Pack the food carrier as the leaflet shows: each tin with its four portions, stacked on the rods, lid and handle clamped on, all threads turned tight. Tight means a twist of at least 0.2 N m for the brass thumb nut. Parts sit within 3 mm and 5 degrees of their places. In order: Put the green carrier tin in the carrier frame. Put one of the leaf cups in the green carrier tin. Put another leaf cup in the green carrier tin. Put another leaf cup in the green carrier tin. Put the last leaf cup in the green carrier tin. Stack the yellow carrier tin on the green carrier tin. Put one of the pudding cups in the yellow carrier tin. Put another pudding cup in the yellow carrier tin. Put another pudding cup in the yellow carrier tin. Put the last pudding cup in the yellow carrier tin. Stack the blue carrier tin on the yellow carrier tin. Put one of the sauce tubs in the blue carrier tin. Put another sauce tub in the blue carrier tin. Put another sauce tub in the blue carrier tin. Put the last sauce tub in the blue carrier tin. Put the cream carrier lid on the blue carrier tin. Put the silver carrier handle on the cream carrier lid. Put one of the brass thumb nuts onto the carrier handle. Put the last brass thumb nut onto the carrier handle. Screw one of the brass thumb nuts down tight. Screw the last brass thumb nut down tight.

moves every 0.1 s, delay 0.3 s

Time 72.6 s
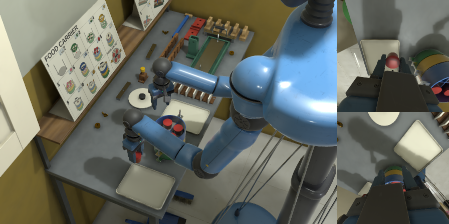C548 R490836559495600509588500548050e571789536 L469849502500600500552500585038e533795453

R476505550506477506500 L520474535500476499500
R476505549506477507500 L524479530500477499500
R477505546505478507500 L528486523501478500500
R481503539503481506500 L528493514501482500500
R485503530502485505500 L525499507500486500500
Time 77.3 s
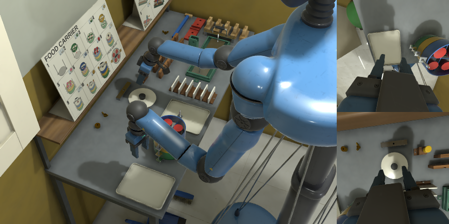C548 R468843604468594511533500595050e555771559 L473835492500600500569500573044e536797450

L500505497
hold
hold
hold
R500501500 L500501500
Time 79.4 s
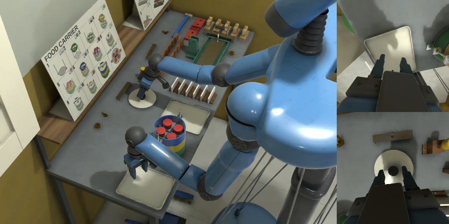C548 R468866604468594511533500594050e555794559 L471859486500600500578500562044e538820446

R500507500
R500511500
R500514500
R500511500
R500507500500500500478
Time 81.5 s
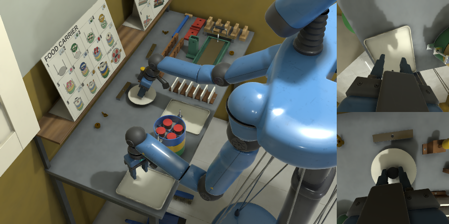C548 R468866604468594511533500594032e555793560 L471859486500600500578500562044e538820446

R501497500 L500497500
R501491500e502494499 L500492500e500492500
R500484500e501485499 L500484500e501484500
R500477500e501481499 L501478500e500480500
R501476499e502482499 L501476499e500480500
R501477499e501482499 L500477499e500480500
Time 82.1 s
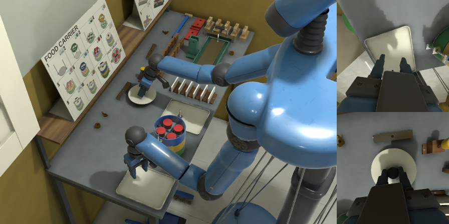C548 R468865604468594511533500594032e555793560 L471858486500600500578500562044e538819446

R500480500e500481500 L500480500e500480500
R499481500e500481500 L500482500e501481500
R500481500e501482500 L500482500e501481500
R500480500e501482499 L500481500e501481500
R500483500e500481500 L501483500e501481500
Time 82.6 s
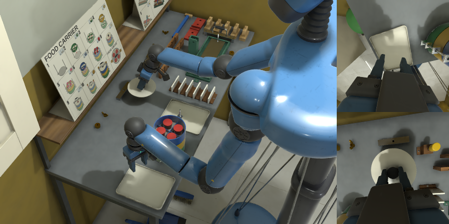C548 R468853604468594511533500594032e556782559 L471846486500600500578500562044e538808446

R500489500e499482501 L501490500e502484499
Re500491500 Le502492499
hold
hold
hold
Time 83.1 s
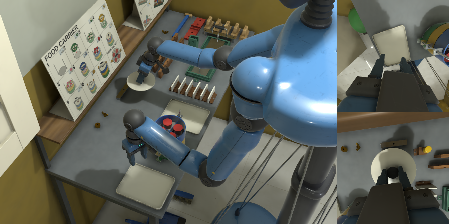C548 R468843604468594511533500594032e555771560 L471837486500600500578500562044e538798446

hold
R502498495500498501500 L497495502502500502500
R503497489500496501500 L494489504504500504500
R505496479501492500500 L488481509507500506500
R506494470501488500500 L482473514511500509500
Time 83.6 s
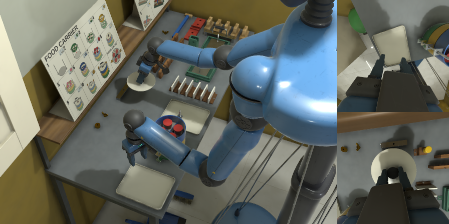C548 R468844604468594511533500594032e555771560 L471837486500600500578500562044e538798446

R508493460500485500500 L477466517514500511500
R510491453499482500500 L475463518515500512500
R511491451500481500500 L478467516513500511500
R510491450500481500500 L484475512511500508500
R511492450500481500500 L490488508507500505500
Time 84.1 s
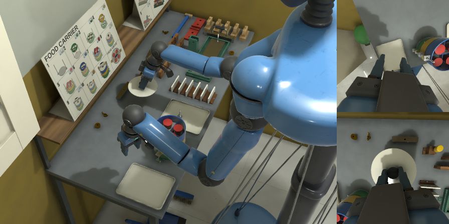C548 R470841593466594507518500598032e563781552 L465827491488598514578501562044e536797446

R511492450499481499500 L495498504503500503500
R511491450499480499500
R511491450500480500500 L500501500
R516492452500480500500
R522493455499480500500
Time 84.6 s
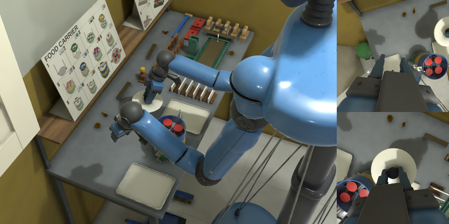C548 R477837566466594494482499598032e573789541 L455814498474591532578501563044e534797447

R530496461499480500500
R535498468500481500500
R533499477499484500500
R527501484499488500500
R517504491500493499500
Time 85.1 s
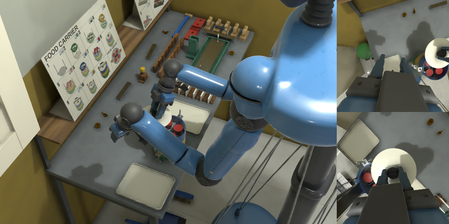C548 R489832538471594481443500582032e582794533 L455815498473591532578501562044e535797447

R507506496500497499500
R502505498
hold
hold
hold
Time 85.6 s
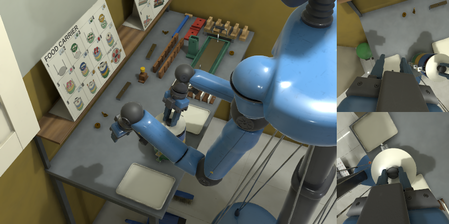C548 R501834530476594475428500570032e592797531 L455815498473591532578501562044e535797447

hold
hold
hold
L501499500
hold
hold
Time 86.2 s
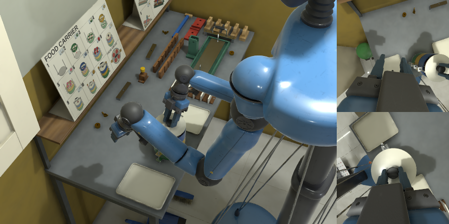C548 R501834530476594475428500570032e592797531 L455815498473591532578501562044e535797447

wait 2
R500500501
R500500501501500499500
R500501500
R500503500500500499500
R501505500
R501504500
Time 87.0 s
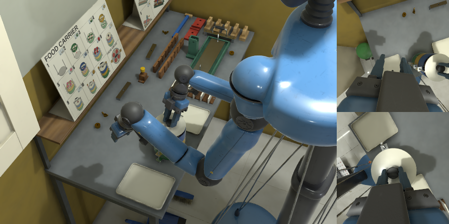C548 R501835530477594476428500570032e592797531 L455814498473591532578501562044e535797446

R500504500
R500503500
R500503500500500500514
hold
hold
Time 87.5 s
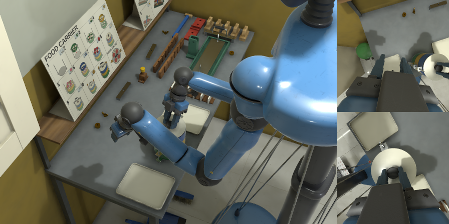C548 R501837530478594476428501570032e592797531 L455814498473591532578501562044e535797446

hold
R501499500
R501494500
R500487500
R500476501
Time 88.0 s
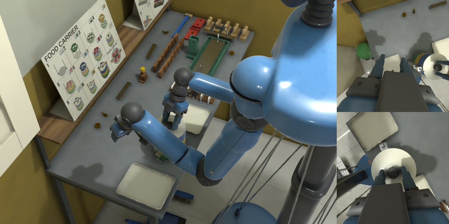C548 R501838530478594476428501570046e592797531 L455814498473591532578501562044e535797446

R501469504500500500486
R505474514501503500500
R509484525501506501500
R514491537501508501500
R517494546502509501500
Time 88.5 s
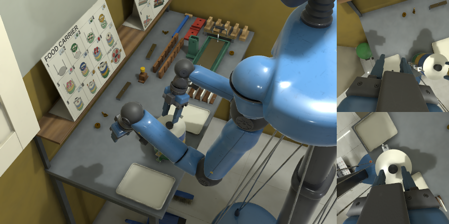C548 R502827532477594476429500570046e590797531 L455814498473591532578501562044e535797446

R518495550502510502500
R518495551502511502500
R518495551502511501500
R518496550503511501500
R518496551503511501500
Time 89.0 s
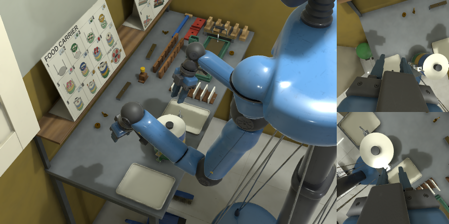C548 R509822552471594482440497580032e594798535 L455814498473591532578501562044e535797446

R518495551503511501500
R518495551503511501500 L500500500
R518495551503511501500
R518495551503511500500
R518495551503511500500
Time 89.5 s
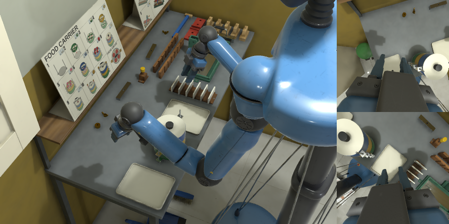C548 R520819584466594494461492592032e596797540 L455814498473591532578501562044e535797446

R518495551503511501500
R518495551503511501500
R519495550503511500500
R519494551503511500500
R519494551503511500500
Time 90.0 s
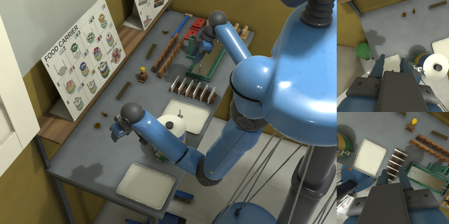C548 R529817610464593504479488597032e595795550 L455815498473591532578501562044e535797446

R519495551503511500500
R519495550503511500500
R519494550504511500500
R519494550504511499500
R519495550503511499500
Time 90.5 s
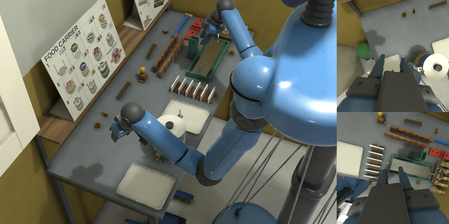C548 R540814641466592517502483598032e594790564 L455815498473591532578501562044e535797446

R519494551503511500500
R519494551503511500500
R519495550503511499500
R519495549503511499500
R517494543503510499500
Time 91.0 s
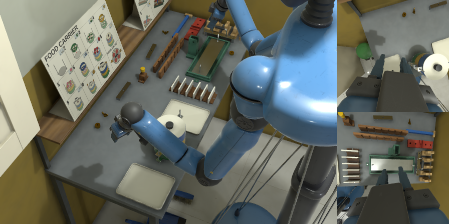C548 R550811670471591528522477595032e594781579 L455815498473591532578501562044e535797446

R513496535503508499500
R508501523502505500500
R504504511501503500500
R501504503
hold
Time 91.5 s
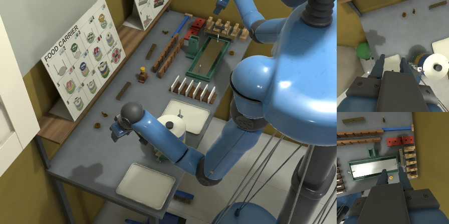C548 R559809693478590537538473589032e594767595 L455815498473591532578501562044e535797446

hold
hold
hold
hold
R499499500
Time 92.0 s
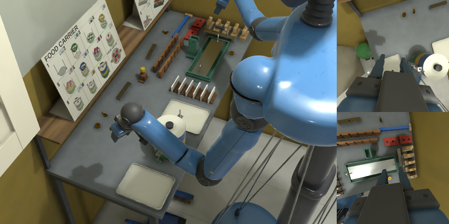C548 R560811695479590538539473588032e594765596 L455815498473591532578501562044e535797447

R499499501
hold
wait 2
B501497499
B502486498
B504472496
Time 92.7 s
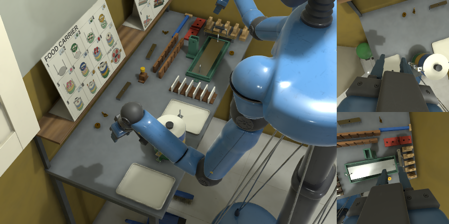C548 R560811695479590538539473588032e594764596 L455815498473591532578501562044e535797447

B506461494
B508456492
B507456492
B506463493
L498500496501500500500 B504476496
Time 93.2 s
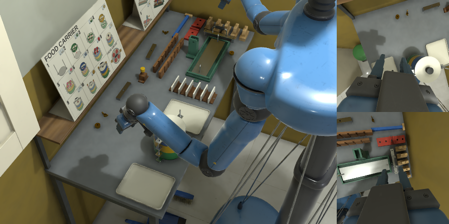C548 R568810707480590539541472587032e599765607 L460815511474591533579500561044e539797457

B502491499
hold
hold
hold
hold
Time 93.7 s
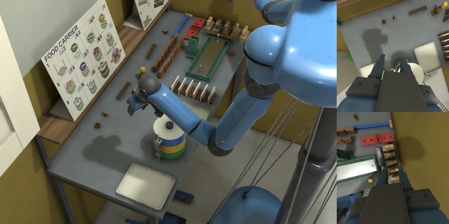C548 R579812723480590538542473587032e609764622 L468814529474591533580501560044e545797474

hold
hold
hold
L499500496
hold
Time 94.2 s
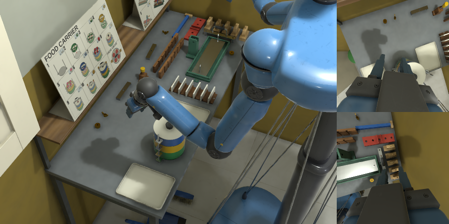C548 R578811722480590538542473586032e609765622 L467814528474591534580501560044e545797474

hold
R501504501e500503500 L500503501e500503500
R502511502e500509500 L501508503e500508500
R501516501e500515500 L501513502e500515500
R500519500e500519500 L500519500e500519500
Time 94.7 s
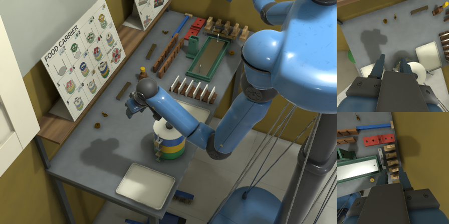C548 R577810721480590539542472586032e609764622 L467815527474590534580500560044e545797474

R499522499e500520500 L499524499e501521499
R499523499e500520500 L499525499e502521499
R500522500e500520500 L500522499e501520499
R500519500e500520500 L501518500e500520500
R501518500e500520500 L501518500e500520500
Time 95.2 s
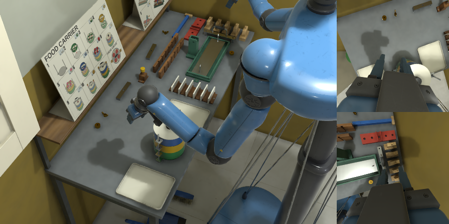C548 R578822722480590538542473587032e609773622 L467825528474591534580501560044e545805474

R501519500e500520500 L500519500e500520500
R500520500e500520500 L500520500e500520500
R500520500e500520500 L500520500e500520500
R500519500e500520500 L500520500e500520500
R500519500e500520500 L500519500e500520500
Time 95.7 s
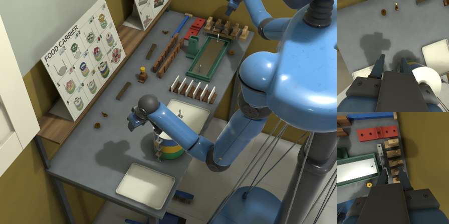C548 R578832722480590538542473586032e609784622 L467836528474591534580501560044e546817473

R500518500e500520500 L500518500e499520500
R500519500e500520500 L500519500e500520500
R500520500e500520500 L500520499e500520500
R500520500e500520500 L500520499e500520500
R500518499e500520500 L500519500e500520500
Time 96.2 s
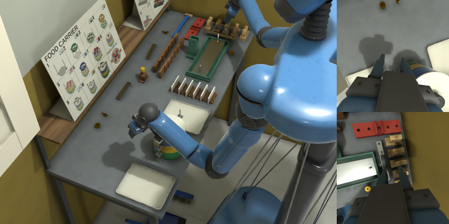C548 R578844722480590538542473586032e609795622 L467848528474591534580501560044e546828473

R500515499e500520500 L500515500e498519501
R500510500e500515500 L500509500e498515501
Re500507501 Le499507501
hold
hold
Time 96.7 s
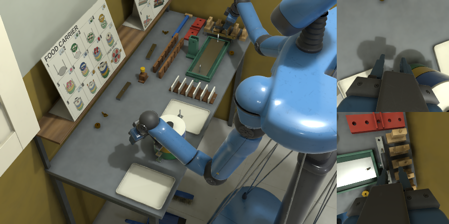C548 R578854722480590538542473586032e609807622 L467858528474591534580501560044e545839474

hold
hold
R497501499
R493501499500499500500
R488500498500498500500
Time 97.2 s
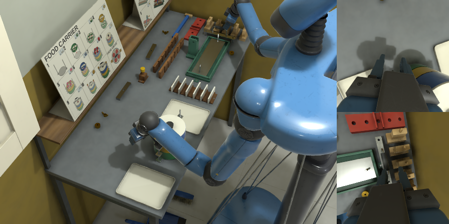C548 R578854722480590538542472586032e609808622 L467858528474590534580501560044e545841474

R484500497500498500500
R486500497
R491500499500499500500
R496500500
hold
